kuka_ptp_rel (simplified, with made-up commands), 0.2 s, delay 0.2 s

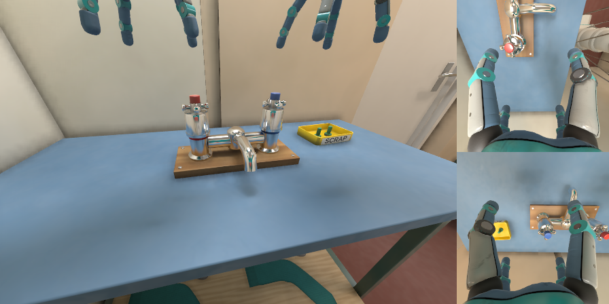R joints 91 63 -64 102 105 -101 15, 446 -241 257, -1 0 -100, 70 71 -1, 126, tips 0 -72 123, 73 0 123, 0 73 123, -73 0 123. L joints 112 33 -83 83 -65 89 -64, 448 31 257, 0 1 -100, -72 -70 0, 126, tips 0 73 123, 72 0 123, 0 -73 123, -72 0 123. Torso joints 450. Base. Camera 165 -18 218, 85 -17 -50, -20 -98 0

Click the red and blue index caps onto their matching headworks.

END
